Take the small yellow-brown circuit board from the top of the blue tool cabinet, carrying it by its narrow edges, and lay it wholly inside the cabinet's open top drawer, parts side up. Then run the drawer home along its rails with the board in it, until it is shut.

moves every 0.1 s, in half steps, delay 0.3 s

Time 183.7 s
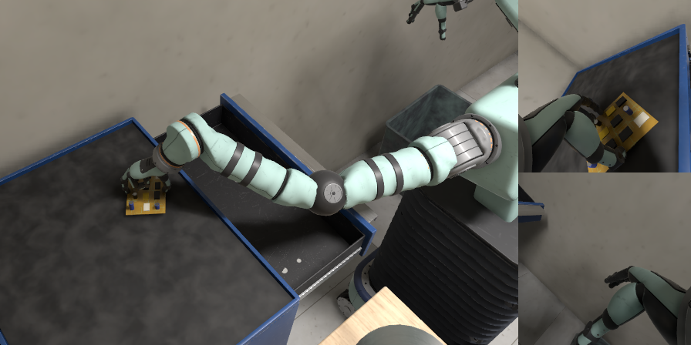C551 R614672517505600495435507576081t513490603i518589604m503590605e683624552 L452709408500600501599500510042t514496602i512419601m505462553e544690397

L504492500
L511476505500498500500
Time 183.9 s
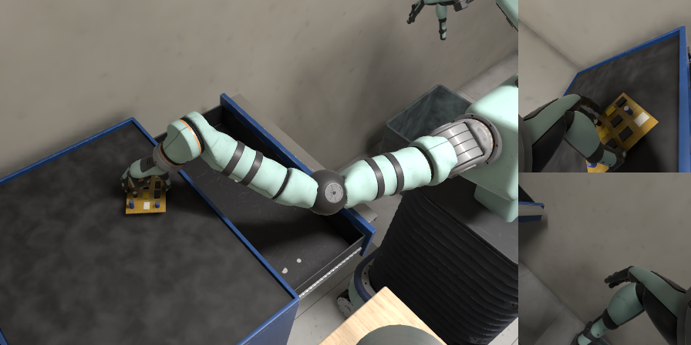C551 R614672517505600495435507576081t513490603i518589604m503590605e683624552 L452709408499600501599500510042t514495602i512419601m505462553e544690397

L523462511500494500500
L547462524500484500500
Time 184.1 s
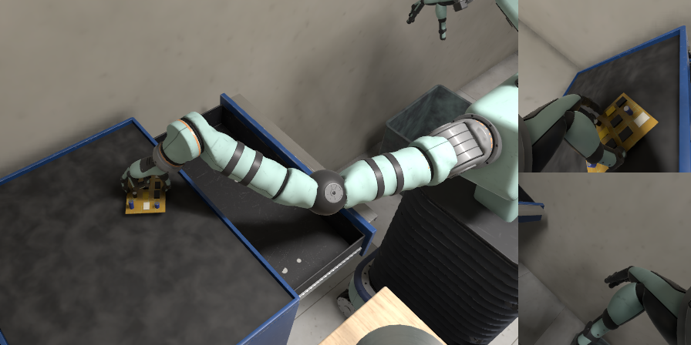C551 R614672517505600495435507576081t513490603i518589604m503590605e683624552 L452709408500600501599500510042t514495602i512419601m505462553e544690397

L570468537500476500500
L582480540500470500500
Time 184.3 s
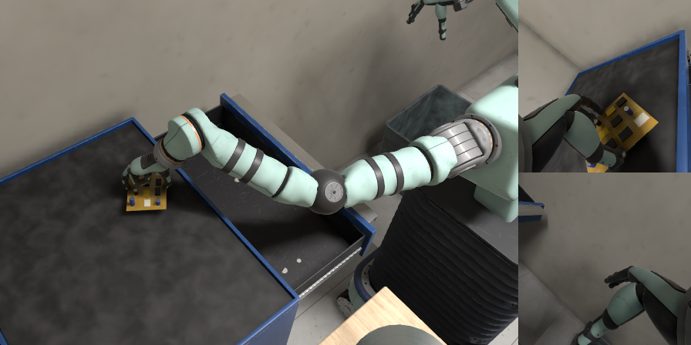C551 R614672517505600495435507576081t513490603i518589604m503590605e683624552 L454705409499600501599500512042t514495602i512419601m505462553e544689396

L586492541500466498500t501494499i501508500
L585496543500464496500t501497500
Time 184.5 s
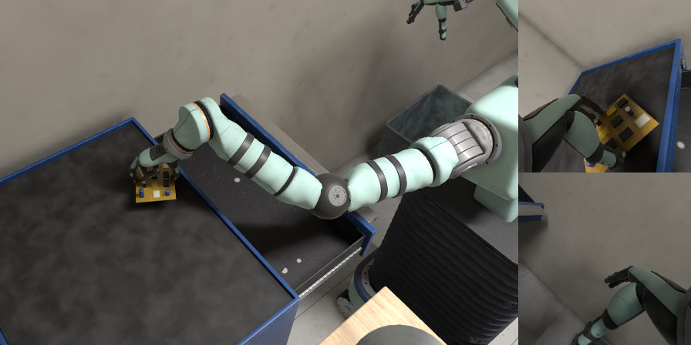C551 R614672517505600495435507576081t513490603i518589604m503590605e683624552 L461702413499600500598501521034t513492601i513427602m505462553e546690392

L585496543500464496500t500509497i499489497m500501510
L585500543500464496500t500509502i500492500m500501509
